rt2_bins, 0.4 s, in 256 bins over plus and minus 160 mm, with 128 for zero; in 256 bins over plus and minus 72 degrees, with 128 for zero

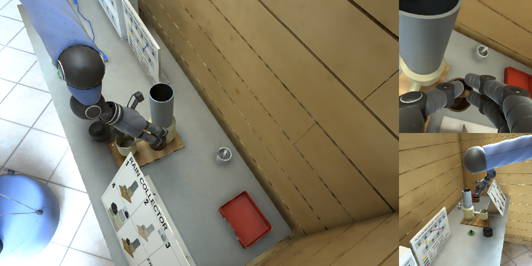R 512 -763 255, 42 -45 -79, -34 -88 32, 2, tips 0 -14 176, 15 8 177, -15 12 178. Base. Camera 178 -982 971, 49 12 -87, 43 -89 12

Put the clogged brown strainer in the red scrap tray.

0 125 56 115 128 129 121 255 128 128 128 128 128 128 128 128 128 128 128 128
